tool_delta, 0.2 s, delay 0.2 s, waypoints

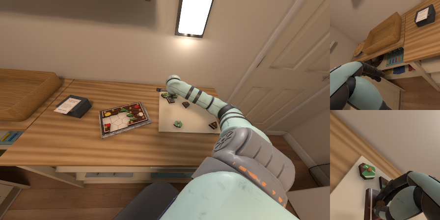R 83 488 559, 1 100 0, 22 0 97, 8, tips 13 30 104, 19 50 105, 5 51 105. L -519 275 -130, 0 100 0, 67 0 -74, 81, tips 13 10 103, 18 -89 104, 3 -90 105. Base. Head -42 42. Camera 577, 7 73 68, 100 -9 0

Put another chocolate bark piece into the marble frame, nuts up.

R582440500500500504492t501508497i499497499m500495498 L500500500500500500500 B500500500 E500500
